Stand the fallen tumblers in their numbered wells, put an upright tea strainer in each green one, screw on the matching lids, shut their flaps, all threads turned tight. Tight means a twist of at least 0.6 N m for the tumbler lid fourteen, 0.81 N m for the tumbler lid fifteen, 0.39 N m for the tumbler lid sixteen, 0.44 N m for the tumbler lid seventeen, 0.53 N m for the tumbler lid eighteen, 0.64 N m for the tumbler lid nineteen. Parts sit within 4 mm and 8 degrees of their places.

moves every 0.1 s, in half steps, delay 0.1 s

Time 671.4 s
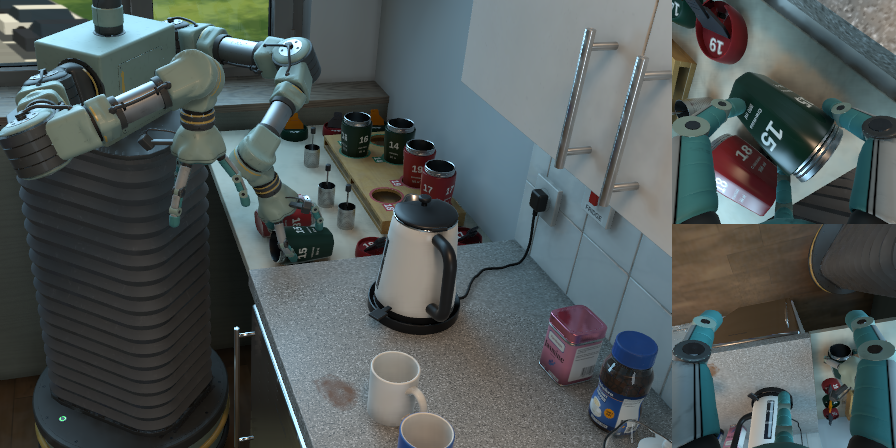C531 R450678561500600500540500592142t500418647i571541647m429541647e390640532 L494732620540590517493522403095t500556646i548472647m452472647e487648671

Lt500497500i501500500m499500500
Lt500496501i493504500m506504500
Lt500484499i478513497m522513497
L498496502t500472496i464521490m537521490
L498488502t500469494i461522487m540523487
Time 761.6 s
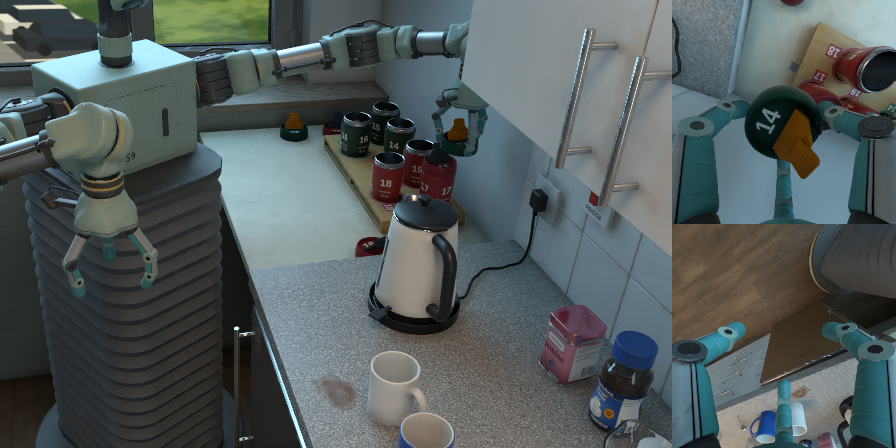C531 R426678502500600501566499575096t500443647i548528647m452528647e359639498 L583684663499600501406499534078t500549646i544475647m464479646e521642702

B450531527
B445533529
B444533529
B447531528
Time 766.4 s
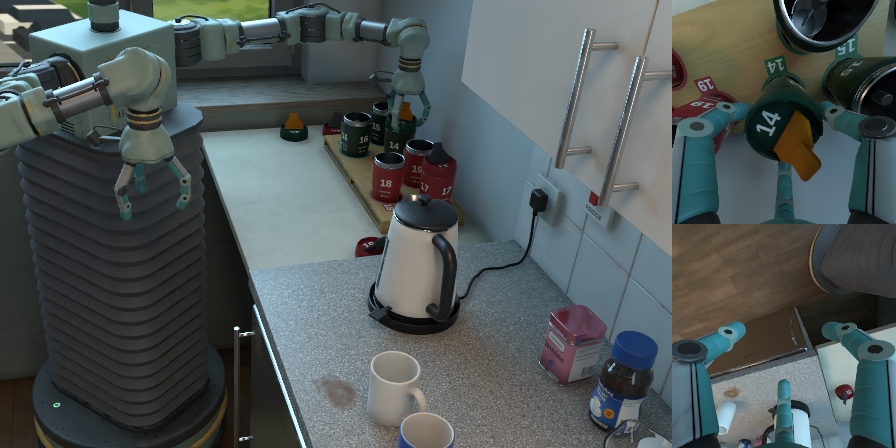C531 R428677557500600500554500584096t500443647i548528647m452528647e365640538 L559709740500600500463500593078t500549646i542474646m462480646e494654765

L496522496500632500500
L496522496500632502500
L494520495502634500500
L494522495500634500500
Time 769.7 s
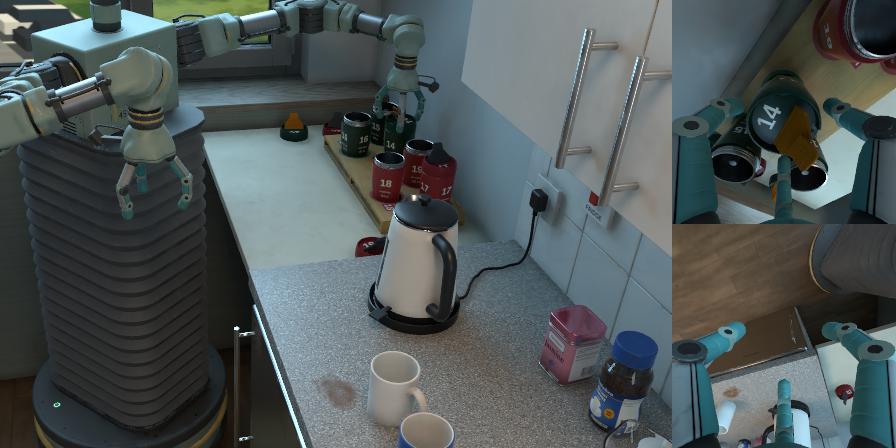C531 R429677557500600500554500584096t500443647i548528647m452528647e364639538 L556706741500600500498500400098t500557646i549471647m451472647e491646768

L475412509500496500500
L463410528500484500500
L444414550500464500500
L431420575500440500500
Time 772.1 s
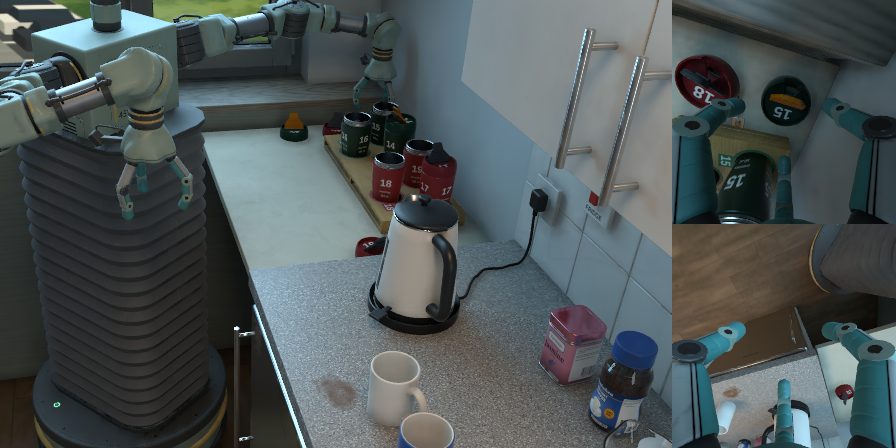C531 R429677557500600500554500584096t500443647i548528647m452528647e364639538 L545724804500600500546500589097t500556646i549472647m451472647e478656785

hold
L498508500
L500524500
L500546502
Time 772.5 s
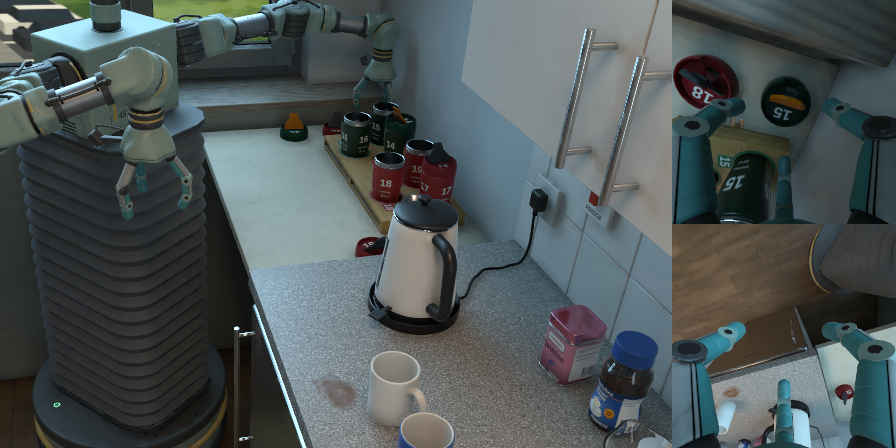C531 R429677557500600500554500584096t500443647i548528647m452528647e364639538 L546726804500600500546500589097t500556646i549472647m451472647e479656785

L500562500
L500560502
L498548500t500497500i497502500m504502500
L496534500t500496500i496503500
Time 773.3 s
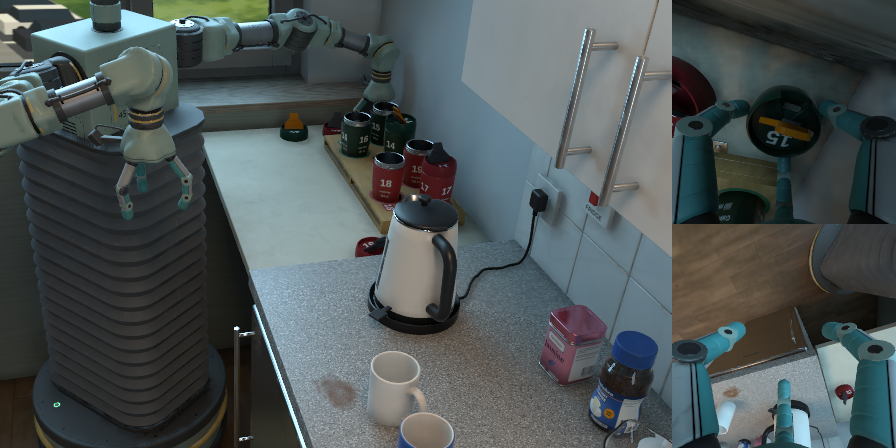C531 R429677557500600500554500584096t500443647i548528647m452528647e364639538 L546741804500600500546500589086t500552646i544475647m457475647e483662780

Lt500501500m504503500
Lm504502500
Lm504502500
Lm501500500
Lt500488499i485509498m514508497
Lt500475496i470517492m528516490
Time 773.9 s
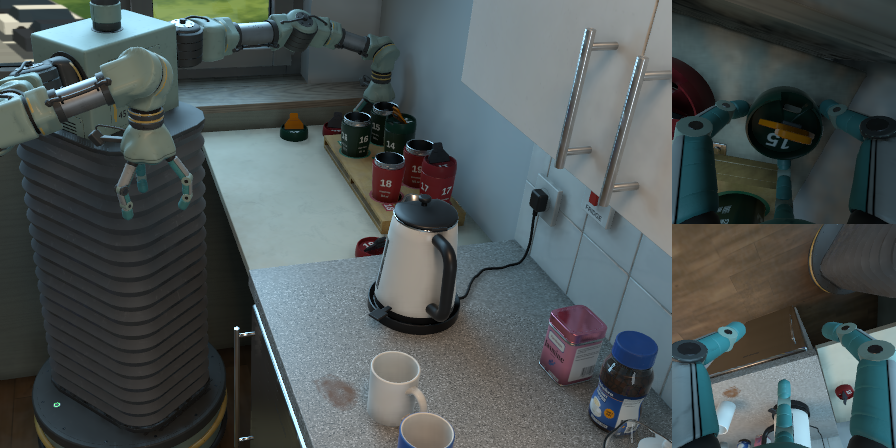C531 R429677557500600500554500584096t500443647i548528647m452528647e364639538 L546741804500600500546500589083t500553646i544474647m461478647e483663780

L496494498t500467492i461523485m538521483
L496482498i462522486
L496466498m536520484
L494436497500496500500t500470493i462523486
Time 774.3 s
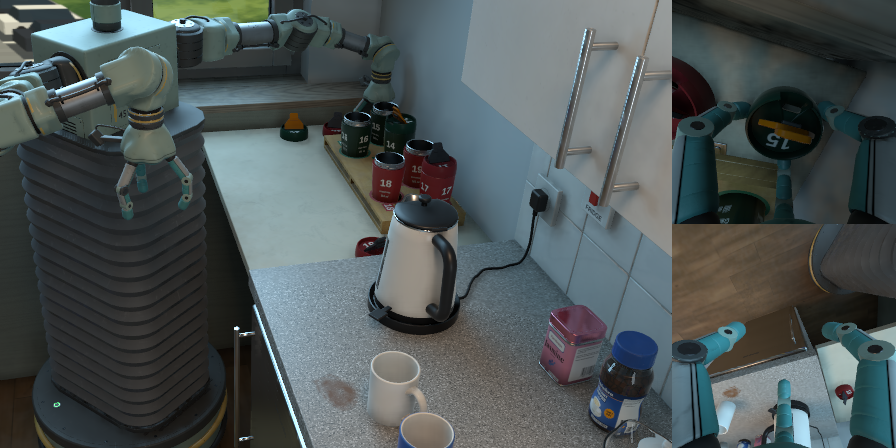C531 R429677557500600500554500584096t500443647i548528647m452528647e364639538 L546740804500600500546500589078t500550646i542475646m463479646e482661781

L491410493500490500500
L484384482500476500500
L475370473500458500500
L470356464500434500500
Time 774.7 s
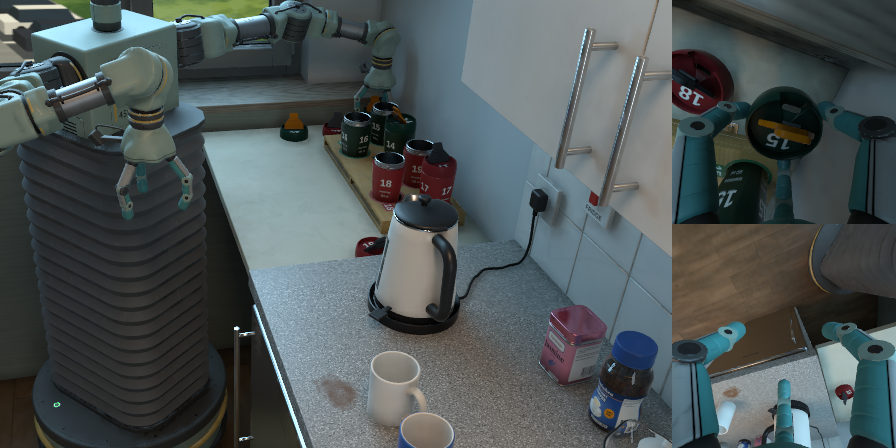C531 R429677557500600500554500584096t500443647i548528647m452528647e364639538 L545724802500600500538500593078t500550646i542475646m463479646e475656788

L466348460500410500500
L465342458500394500500
L463342455500388500500
L469366450500396500500
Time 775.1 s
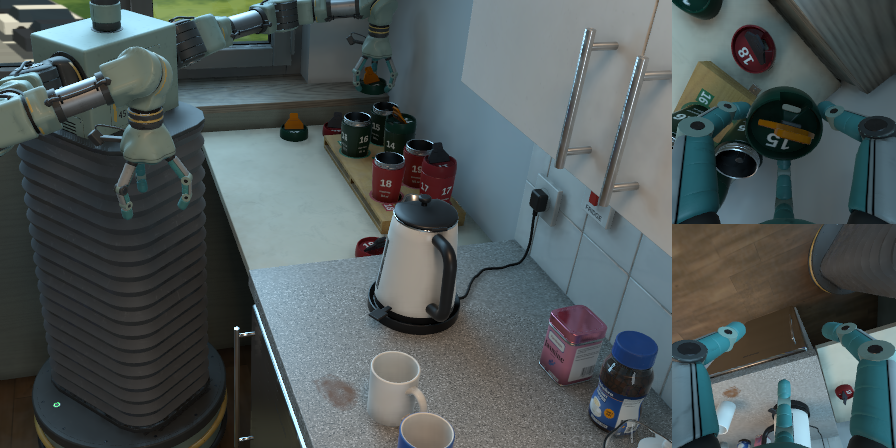C531 R429677557500600500554500584096t500443647i548528647m452528647e364639538 L539698795501600500484500599078t500550646i542475646m463479646e470654792

L480400443500410502500
L487428438500422502500
L502462434500426502500
L514498433500426502500
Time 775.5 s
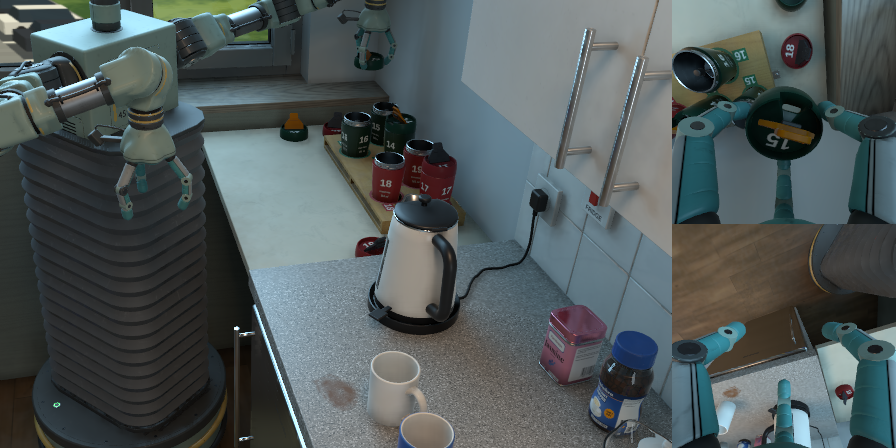C531 R429677557500600500554500584096t500443647i548528647m452528647e364639538 L536681785501600500434500575078t500550646i542475646m463479646e472650790

L526528431500424502500
L539558438500420500500e529496473
L554582448498418498500
L554584464498428498500
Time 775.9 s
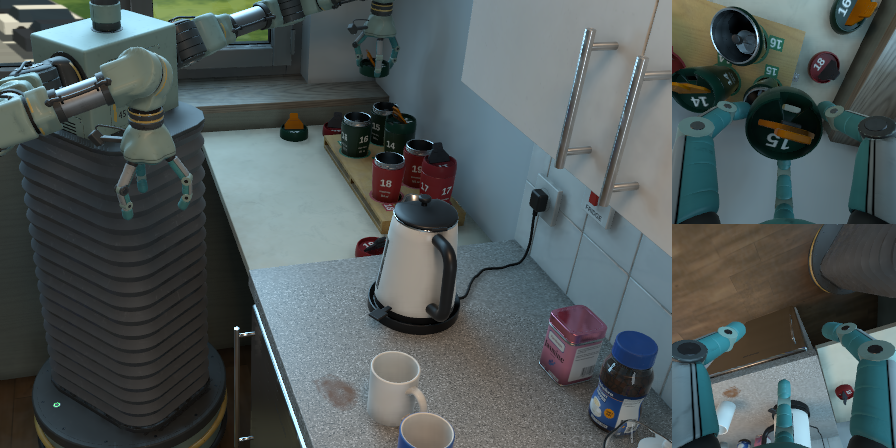C531 R429677557500600500554500584096t500443647i548528647m452528647e364639538 L542687774499600501407499536078t500550646i542475646m463479646e477649785

L543568475498446498500
L524538487498468498500
hold
hold
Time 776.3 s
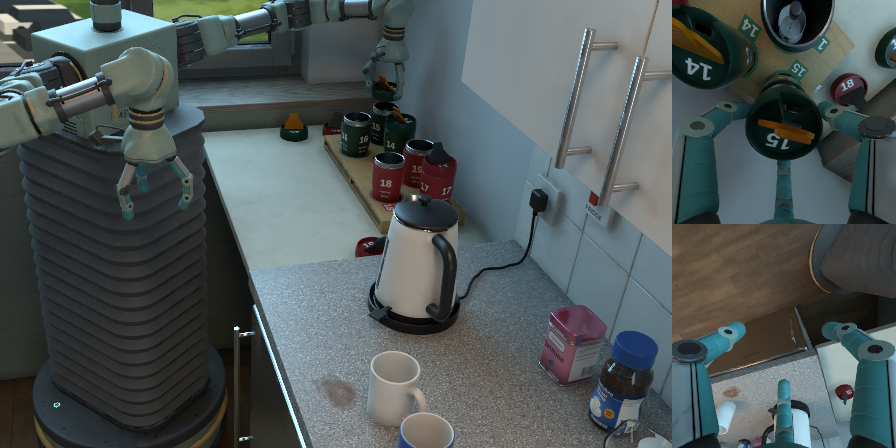C531 R429677557500600500554500584096t500443647i548528647m452528647e364639538 L550699769500600500400500506078t500550646i542475646m463479646e481651782

hold
hold
L498504500
L498516502
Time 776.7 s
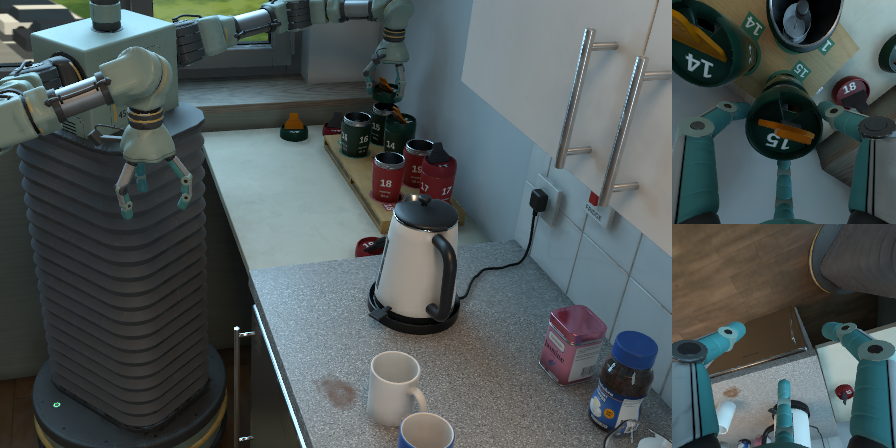C531 R429677557500600500554500584096t500443647i548528647m452528647e364639538 L550699769500600500400500505078t500550646i542475646m463479646e481651782

L498526502
L496532502
L496532500i463524486m537519485
L496530500
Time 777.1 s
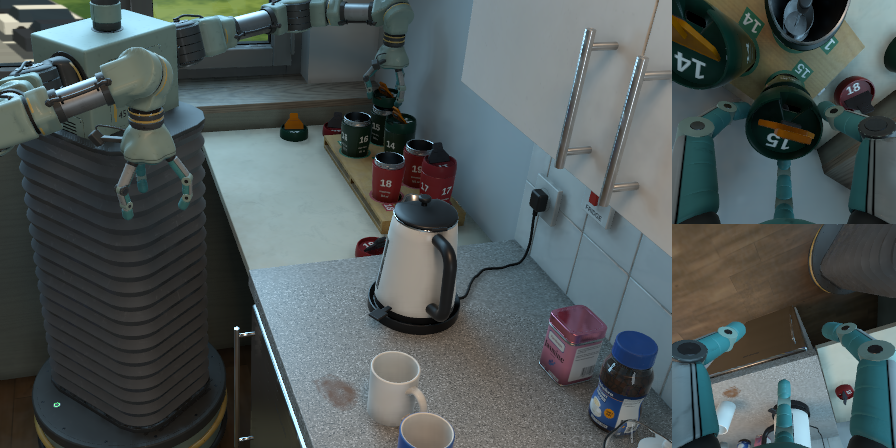C531 R429677557500600500554500584096t500443647i548528647m452528647e364639538 L550704770500600500400500505078t500550646i542475646m463479646e480653783

L496524500
L496520500500502500500
L496518500500510500500
L496522500500524500500
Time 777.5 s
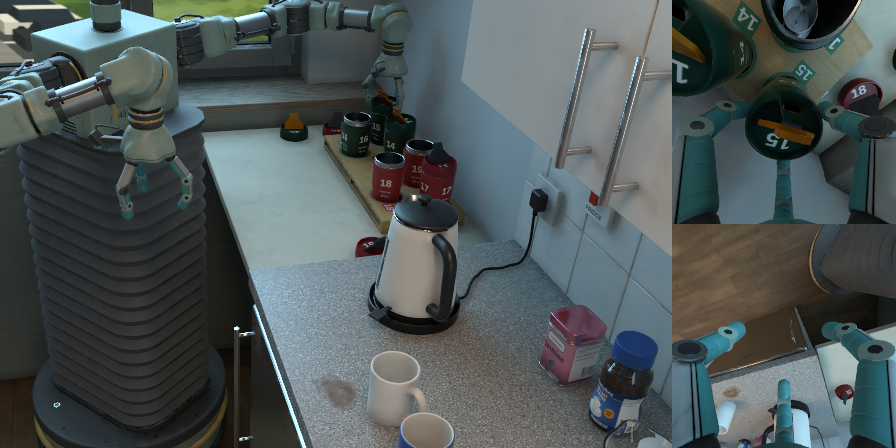C531 R429677557500600500554500584096t500443647i548528647m452528647e364639538 L550708770500600499400500506078t500549646i542475646m464478646e480654783

L498524500502554500500
L500524500502584500500i462523486m535521484
L500524500502610502500
L500522500502624502500
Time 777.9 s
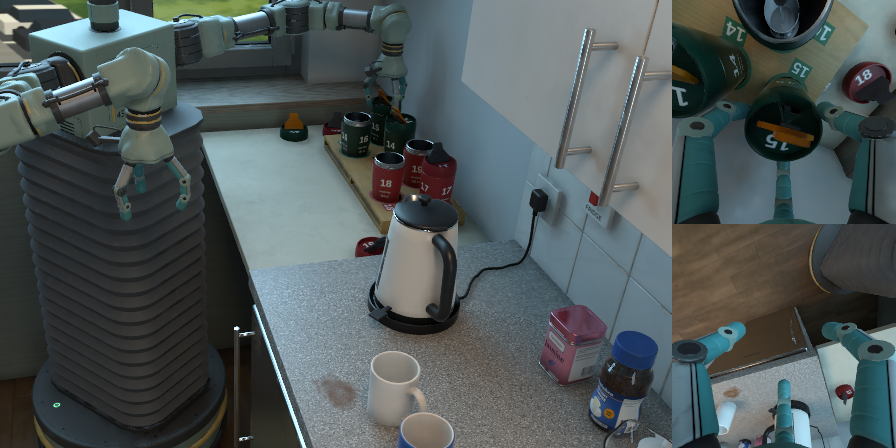C531 R428677557500600500554500584096t500443647i548528647m452528647e365639538 L550709769501600499409501540078t500549646i541474646m462478646e481654782

L498522502502630500500
L498522502502632500500
L496522502500632500500
L496522502500632500500e500496498
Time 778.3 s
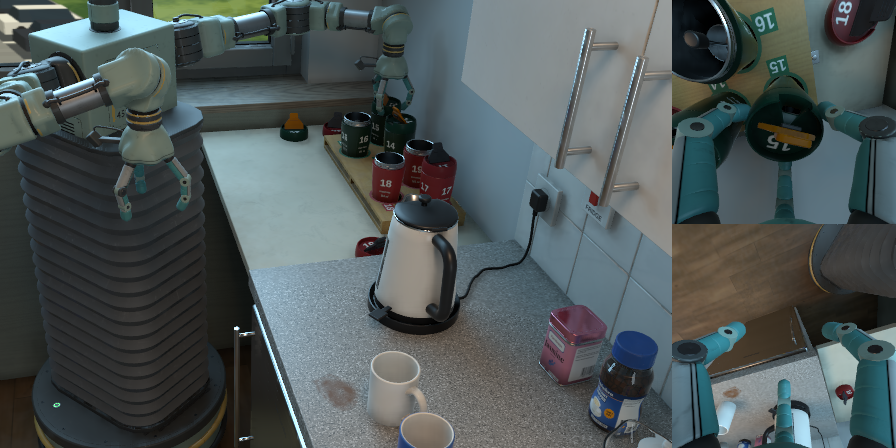C531 R428677557500600500554500584096t500443647i548528647m452528647e365639538 L550709768501600500464500593078t500549646i540474645m462480646e481653782

L496520502500634500500
L494520501502634500500
L494522503502634502500
L494522503500632502500
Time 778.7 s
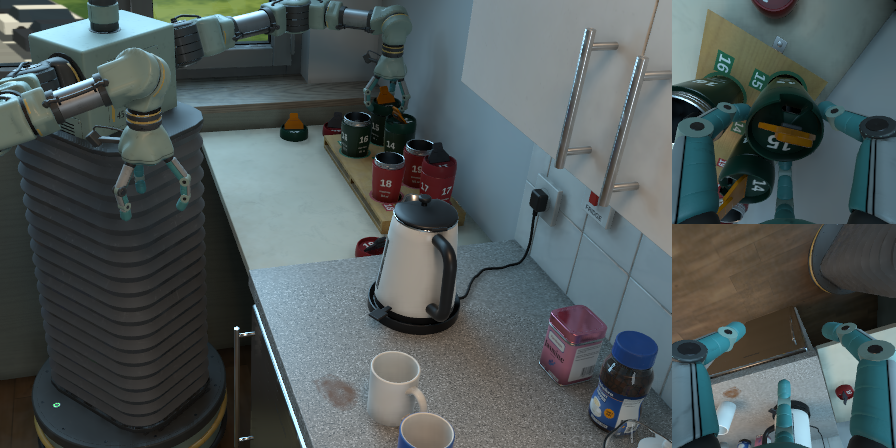C531 R428677557500600500554500584096t500443647i548528647m452528647e365640538 L550709767501600500543499590078t500550646i540474645m462480645e481652782

L492522503500632502500
L491524505500632500500
L491524505500634502500
L491524507500634502500
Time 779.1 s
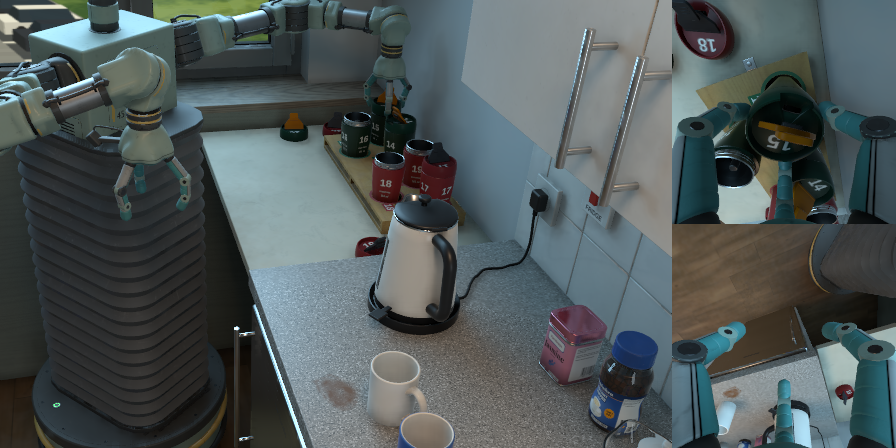C531 R428677557500600500554500584096t500443647i548528647m452528647e365640538 L549709767501600500595499531078t500550646i541475645m462480645e480652783

L493526507500632502500
L493526507500632502500
L493528509500632502500
L493528509502632504500e498500500
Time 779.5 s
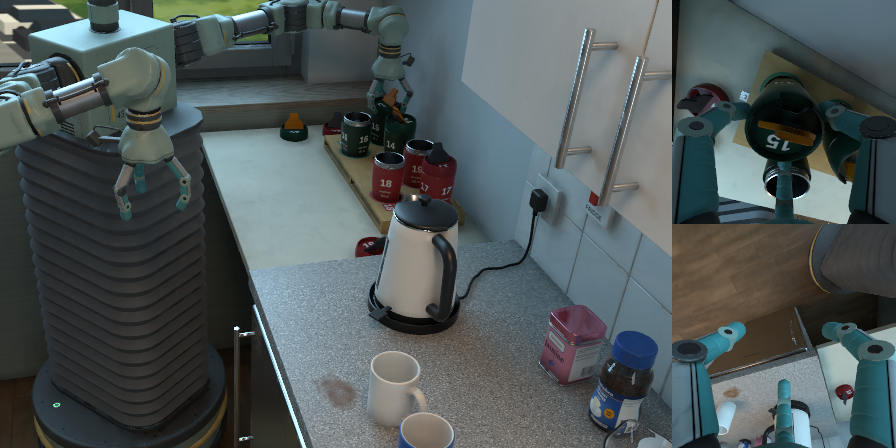C531 R428677557500600500554500584096t500443647i548528647m452528647e365640538 L548709768502600500588499452078t500550646i542475645m463479645e479653784

L495528509502630504500e498498500
L495526509502622504500e500494498
L495526507500598504500
L495524507502568504500
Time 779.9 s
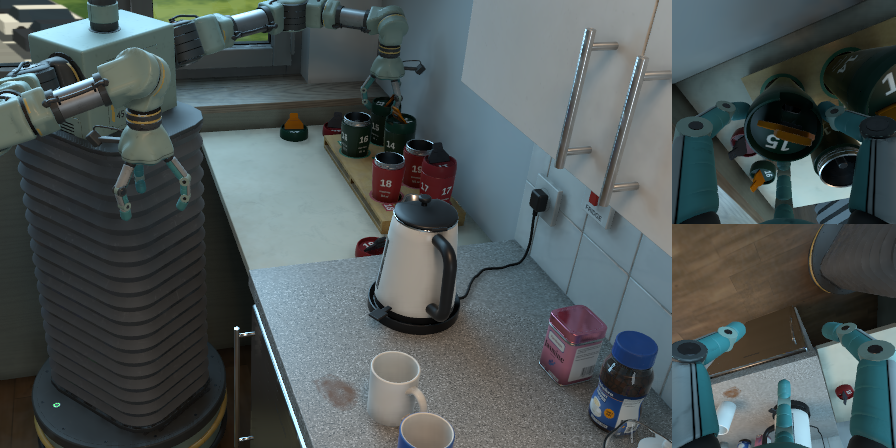C531 R428677557500600500554500584096t500443647i548528647m452528647e365640538 L548710768502600500530499405078t500549645i542475645m463479645e479651784

L493516505502538504500
L491508505t500477496i471518492m528515491
L491500505t500492499i490507499m510505498
L493494505t500501500i501500500m500499500
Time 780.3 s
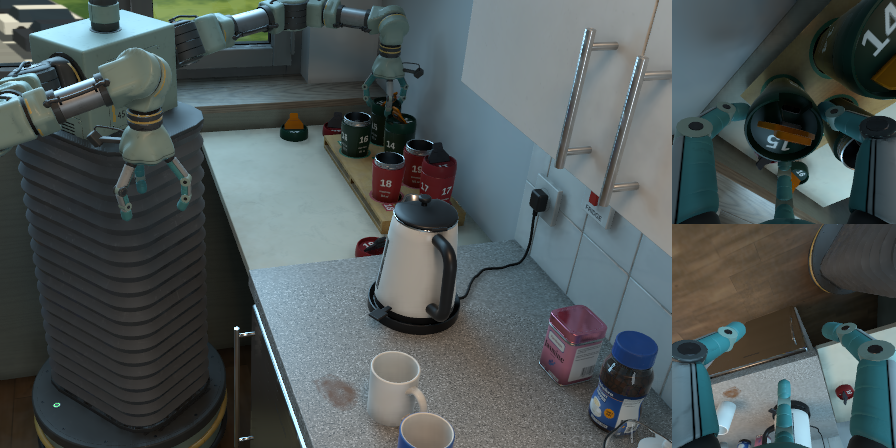C531 R429677557500600500554500584096t500443647i548528647m452528647e365640538 L548709768501600500508500400078t500550645i542474645m463479645e479651784

L494494503t500502500i502499500m499499500
Lt500502500i502498500m498499500
Lt500503500i503498500m497499500
Lt500507501i506496501m490494501
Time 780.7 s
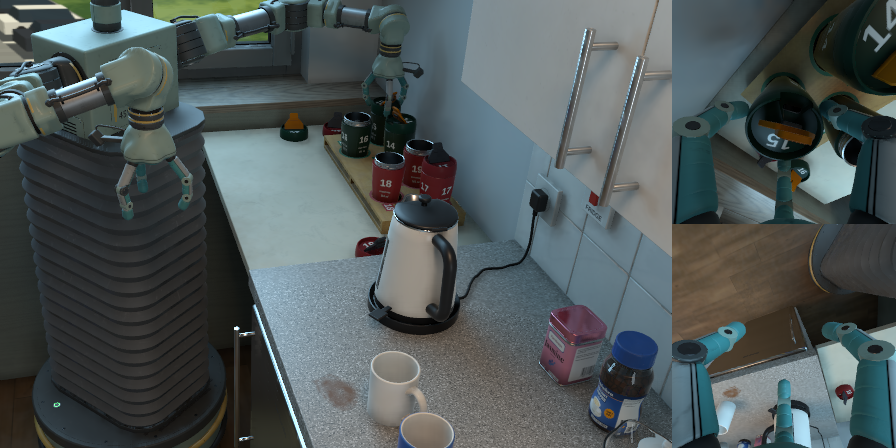C531 R429677557500600500554500584096t500443647i548528647m452528647e364639538 L548709769500600500507500400084t500553645i545473645m461478645e479651784

Lt500506501i505498501
Lt500502501i503499501
L498494500
L496484500i500501500
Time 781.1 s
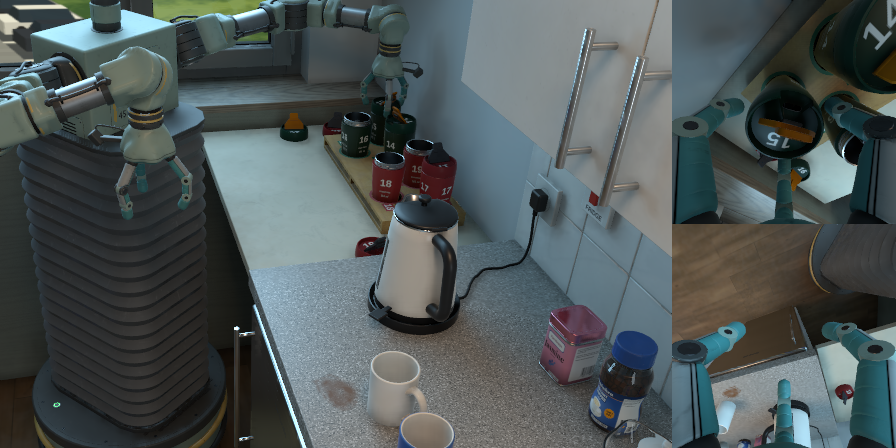C531 R429677557500600500554500584096t500443647i548528647m452528647e364639538 L548709769500600500507500400099t500558647i550471646m451472646e479651784

L494472499t500498500i499501500
L490448497
L488430497
L487414486
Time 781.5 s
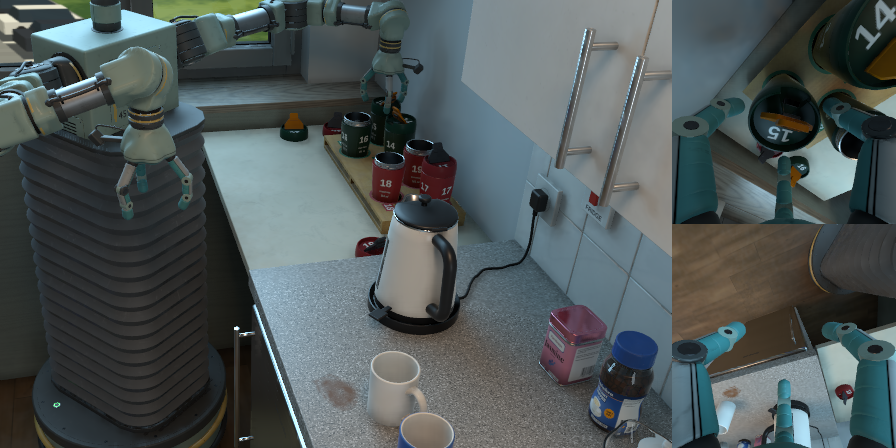C531 R429677557500600500554500584096t500443647i548528647m452528647e364639538 L547704769500600500507500400097t500556647i549471646m451472646e478649784

L487410472500498500500
L487418434500492500500
L488432396500486500500
L489456364500480500500
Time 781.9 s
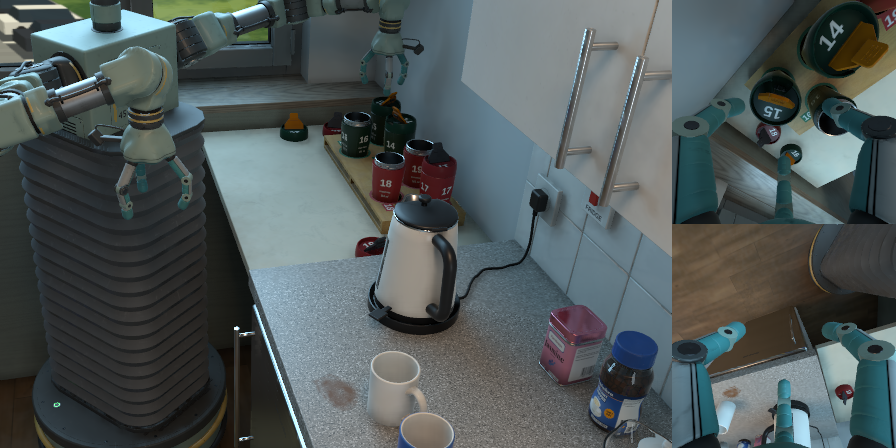C531 R429677557500600500554500584096t500443647i548528647m452528647e364639538 L546689762500600500510500401097t500556647i549471646m451472646e480644782

L489478348500474500500
L488492344500472500500
L488496342500470500500
L486496343498470500500
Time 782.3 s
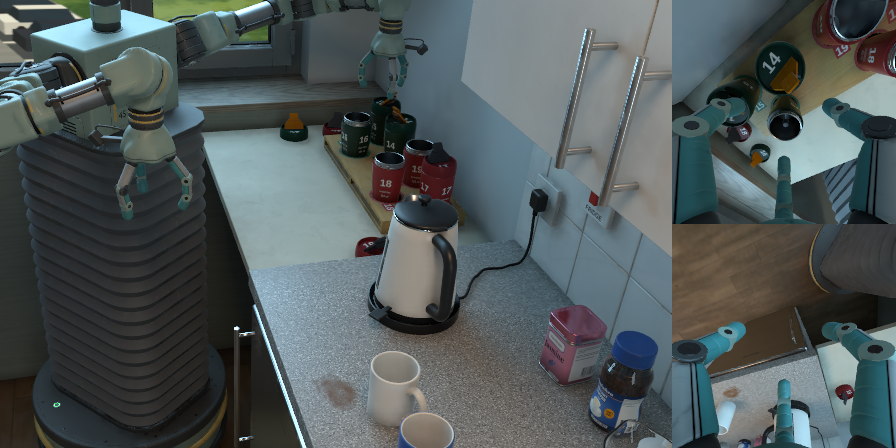C531 R429677557500600500554500584096t500443647i548528647m452528647e364639538 L544685735500600501525500403097t500556647i549471646m451472646e487640772

L488498342498468500500
L486498343498468500500
L488498342500468500500
L488498344498468500500
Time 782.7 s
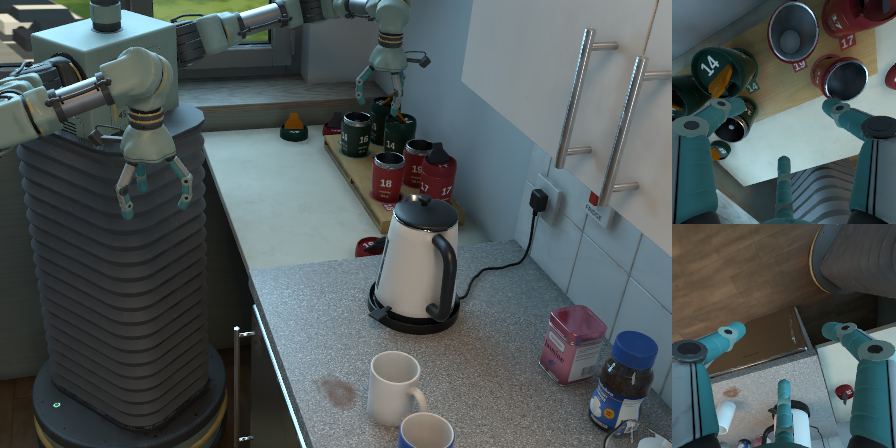C531 R429677557500600500554500584096t500443647i548528647m452528647e364639538 L542685707500600500543500410097t500556647i549471646m451472646e496638755

L488500344498468500500
L489508348498470500500
L489522354500470500500
L490544362500470500500
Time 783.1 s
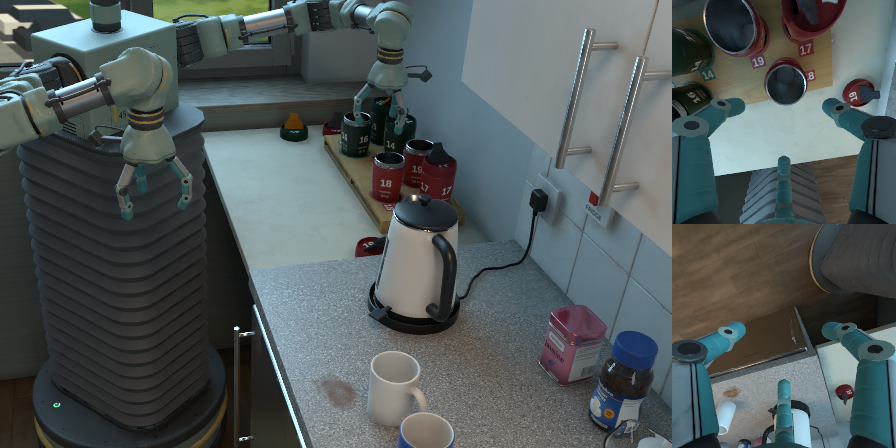C531 R429677557500600500554500584096t500443647i548528647m452528647e364639538 L541686678500600500560500420097t500556647i549472646m451472646e503638734

L489564370498468500500
L490582378498468500500
L491594382498470498500
L491602384500470498500
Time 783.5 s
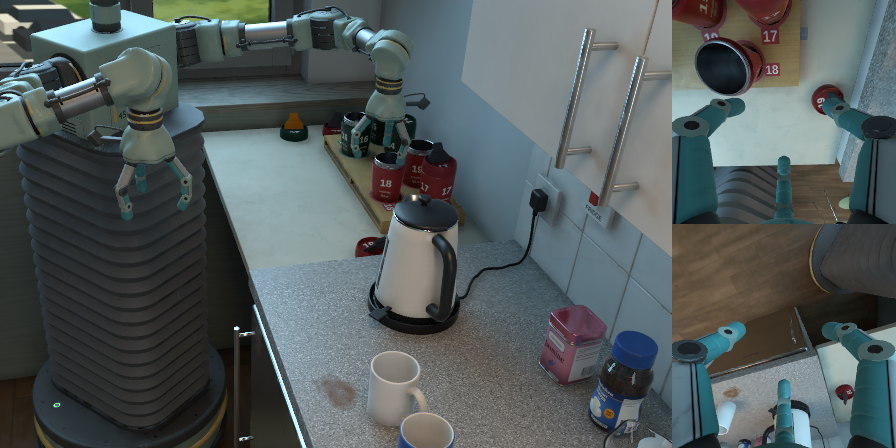C531 R429677557500600500554500584096t500443647i548528647m452528647e364639538 L539698654499600500574501433097t500556647i549472646m451472646e505647714

L491602388498470498500
L492594396498472500500
L492582411498476500500
L493560435500482498500
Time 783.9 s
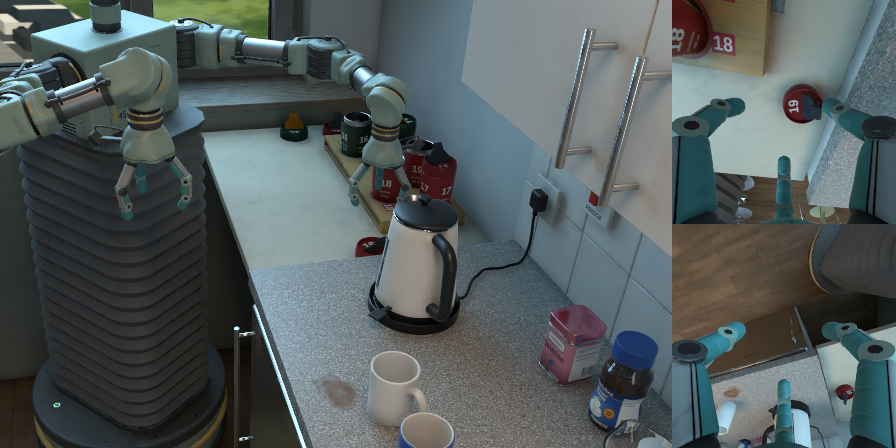C531 R429677557500600500554500584096t500443647i548528647m452528647e364639538 L538717634499600500585501448097t500556647i549472646m451472646e502658693

L495538459500488498500
L498516484
L498504496
hold
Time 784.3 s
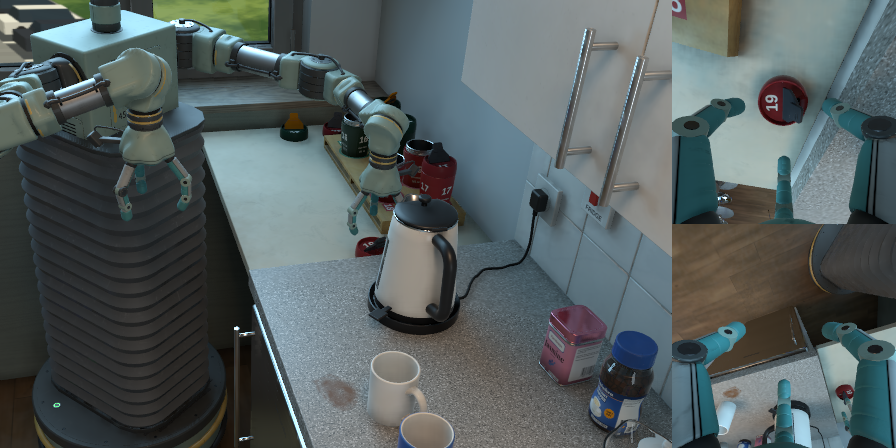C531 R429677557500600500554500584096t500443647i548528647m452528647e364639538 L538724626500600501589501454097t500556647i549472646m451472646e500661686

hold
hold
hold
hold
L497498506
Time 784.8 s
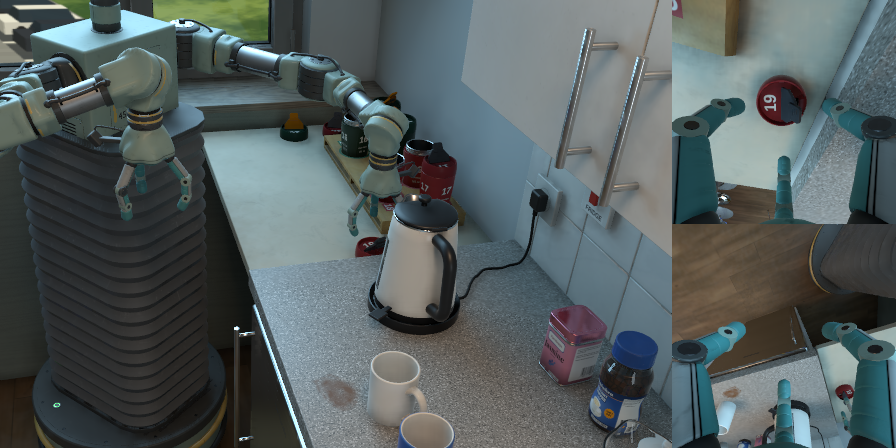C531 R429677557500600500554500584096t500443647i548528647m452528647e364639538 L538724626500600500589500454097t500556647i549472646m451472646e500661686

L499498508
L499498508
hold
hold
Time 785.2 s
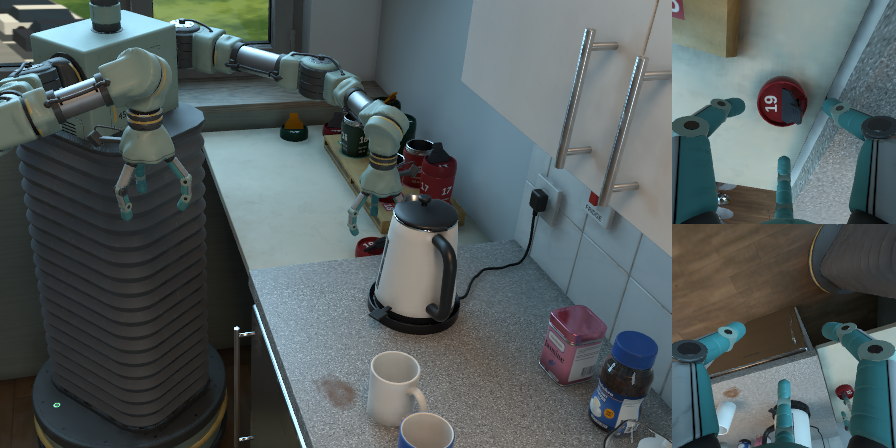C531 R429677557500600500554500584096t500443647i548528647m452528647e364639538 L538724627500600500589500454097t500556647i549472646m451472646e500661687

hold
L497510506
L497524506
L497548506
L498564504
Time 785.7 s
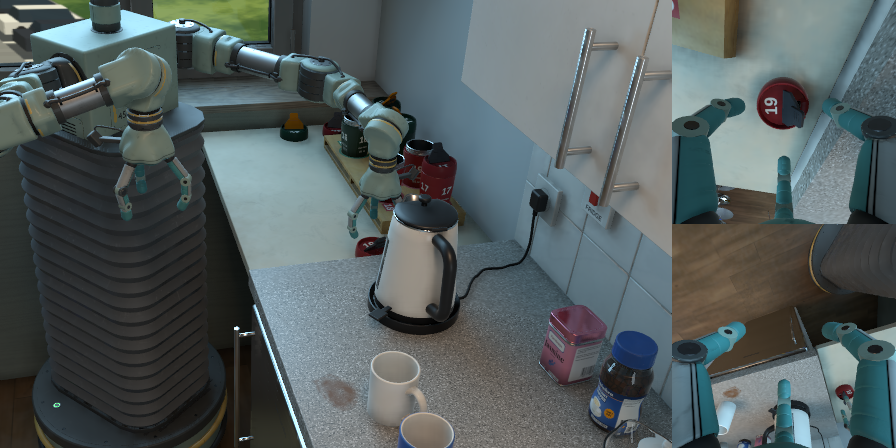C531 R429677557500600500554500584096t500443647i548528647m452528647e364639538 L538728627500600500589500454097t500556647i549472646m451472646e500664687

L498564504
L496550504t500497500i496502500m504502500
L498534504t500496500i495503500m505503500
L498526504
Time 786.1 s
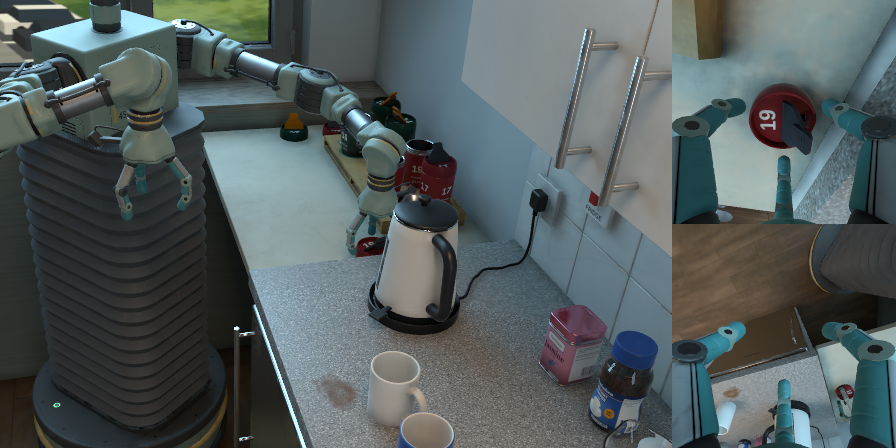C531 R429677557500600500554500584096t500443647i548528647m452528647e364639538 L538738627500600501589500454091t500554647i546473646m454473646e499670686

L498518504t500498500i496503500m505503500
L498512504t500498500i496503500m505503500
L498504504t500497500i500500501
Lt500495500i501499500m504502500
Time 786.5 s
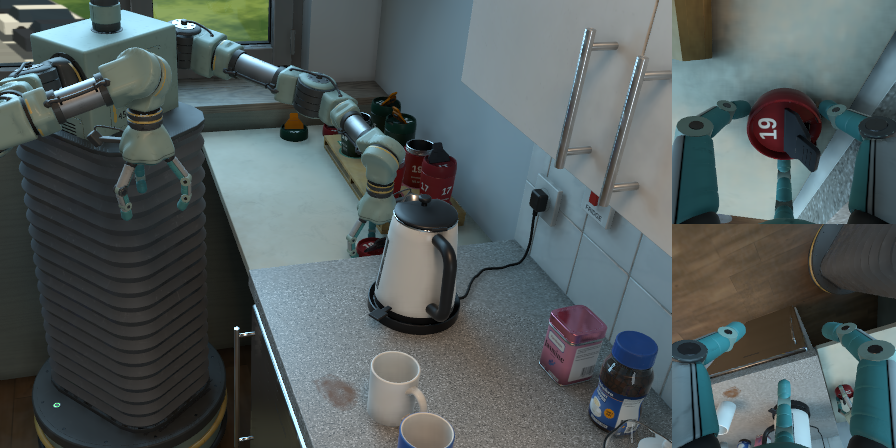C531 R429677557500600500554500584096t500443647i548528647m452528647e364639538 L538741627500600500589500454084t500551647i543475647m458476646e498672685

Lt500499500m500500501
Lt500489499i484509498m514508498
Lt500478496i470517492m528517492
L498496504t500469492i460523485m539523484
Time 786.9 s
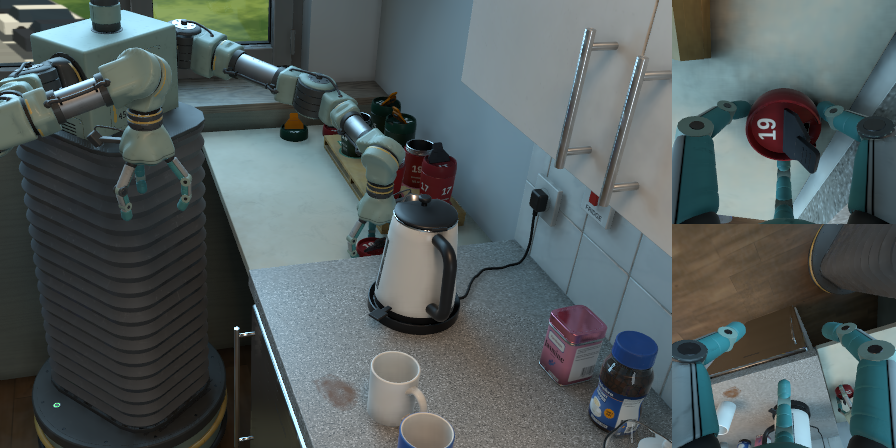C531 R429677557500600500554500584096t500443647i548528647m452528647e364639538 L538741627500600500589500454079t500549647i542476647m460477647e498672685

L498486504t500469492
L498470504m538521484
L499442508498496500500
L500420514498492500500
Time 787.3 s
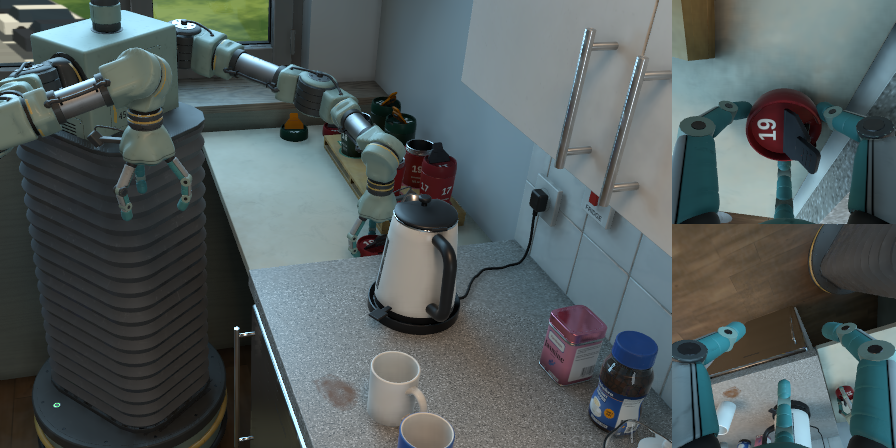C531 R429677557500600500554500584096t500443647i548528647m452528647e364639538 L538737627500600500589500454078t500548646i542476646m460478646e499669686

L507402529500474500500
L511394542500456500500
L518390554500428500500
L521388561500408500500
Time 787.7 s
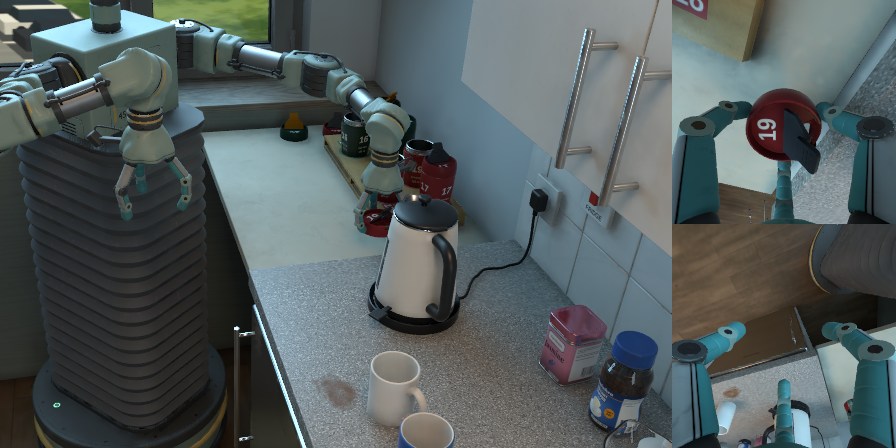C531 R429677557500600500554500584096t500443647i548528647m452528647e364639538 L540719633500600500597500477078t500548646i542476646m460478646e502659694

L521388563500392502500e508452537
L521390563500386502500
L521394565500382502500
L524400569500382500500
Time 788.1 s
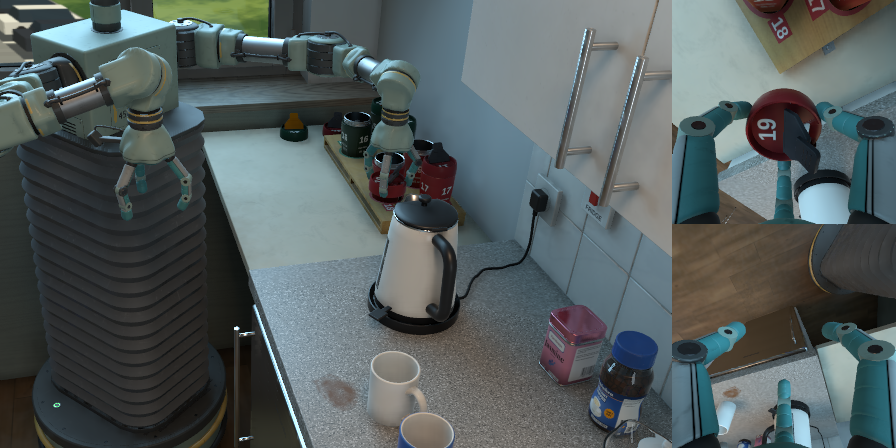C531 R429677557500600500554500584096t500443647i548528647m452528647e364639538 L544700644500600500590500545078t500548646i542476646m460478646e504650702

L527414578500382500500
L530434586502384500500
L535458601502384500500
L540478609500384500500i461521486
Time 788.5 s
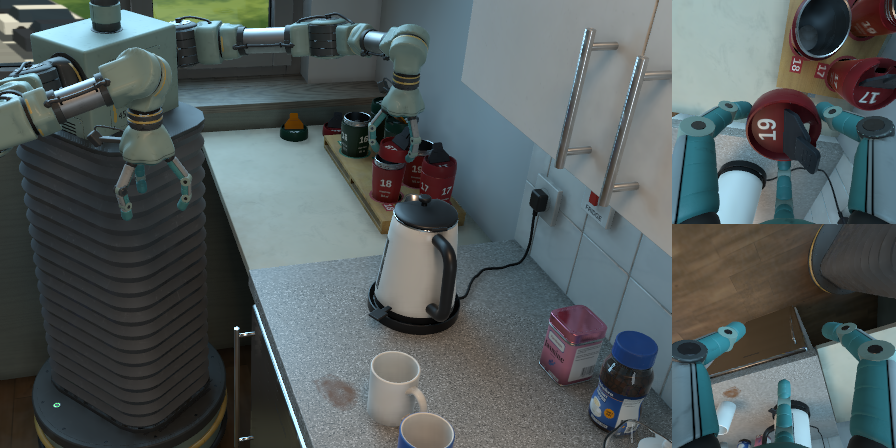C531 R429677557500600500554500584096t500443647i548528647m452528647e364639538 L550687659500600500537500593078t500548646i542476646m460478646e505643711

L543490618500384500500
L545496620500384500500
L543498620500382500500
L543500620500382500500e497496544
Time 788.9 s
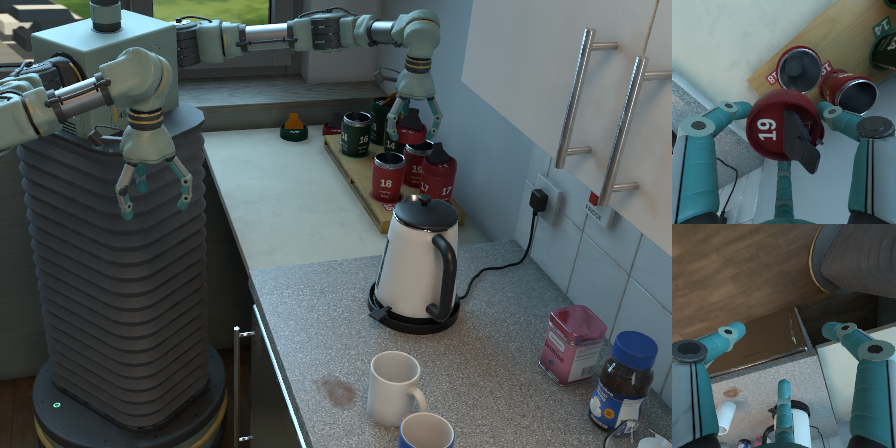C531 R429677557500600500554500584096t500443647i548528647m452528647e364639538 L559686680500600500465500594078t500548646i542476646m460478646e505644723

L541502617500382500500
L539508613500386500500
L533532596500394500500
L527556580502408500500
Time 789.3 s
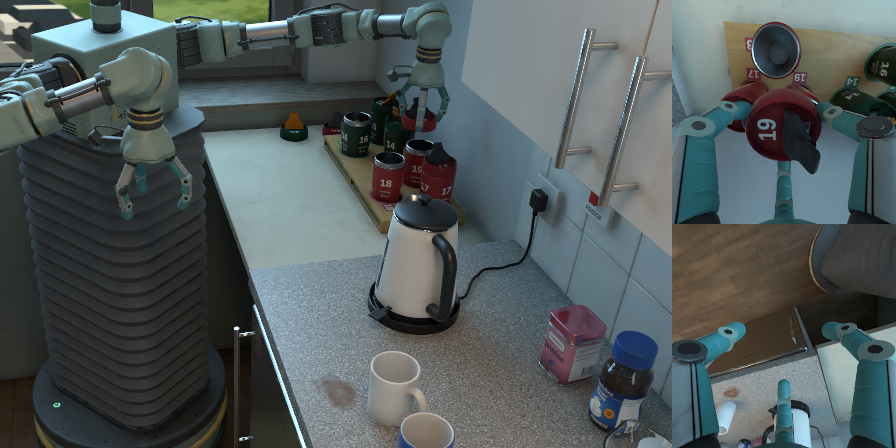C531 R429677557500600500554500584096t500443647i548528647m452528647e364640538 L566688700500600499412500548078t500548646i542476646m460478646e504645731

L520562557502430500500
L512550538502454498500
L504528519500476498500
hold
